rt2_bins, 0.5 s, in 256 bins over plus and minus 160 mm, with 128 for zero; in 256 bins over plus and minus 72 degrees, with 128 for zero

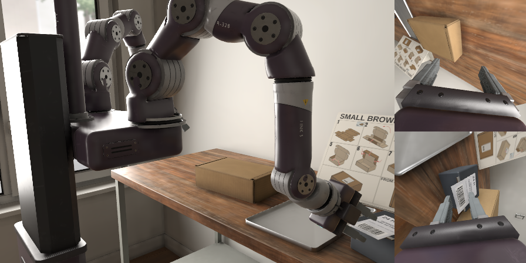R 353 -519 88, 79 -23 -57, 55 -16 82, 40. L 443 261 189, 38 -51 -77, 18 86 -48, 94. Base. Camera -330 -828 411, 61 78 -16, 78 -62 -3

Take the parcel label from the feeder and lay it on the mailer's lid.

0 129 128 128 129 128 128 238 128 128 128 128 128 128 1 128 128 128
